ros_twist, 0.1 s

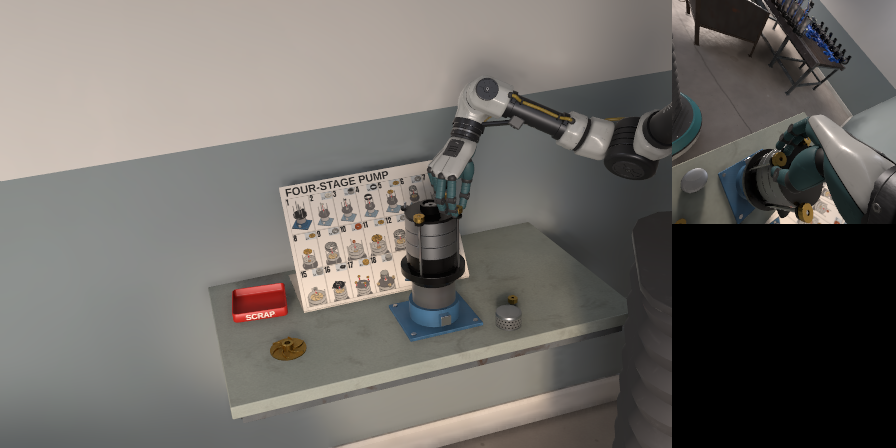R 458 -365 282, 0 -1 -100, 43 90 -1, 24, tips 15 27 125, 24 66 125, 6 66 125, -10 42 57, -22 41 52. Base. Camera 259 943 880, 30 -85 -43, -95 -29 -9

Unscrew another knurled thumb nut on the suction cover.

twist: {linear: {x: -0.006, y: 0.000, z: 0.002}, angular: {x: 0.01, y: -0.02, z: -1.80}}
gripper: {position: 0.028}
thumb: {thumb_x: 0.000, thumb_y: 0.000, thumb_z: 0.000}
index: {index_x: 0.000, index_y: 0.000, index_z: 0.000}
middle: {middle_x: 0.000, middle_y: 0.000, middle_z: 0.000}
ring: {ring_x: 0.001, ring_y: -0.011, ring_z: 0.001}
little: {little_x: 0.000, little_y: 0.000, little_z: 0.000}
cmd_vel: {linear: {x: 0.000, y: 0.000}, angular: {z: 0.00}}
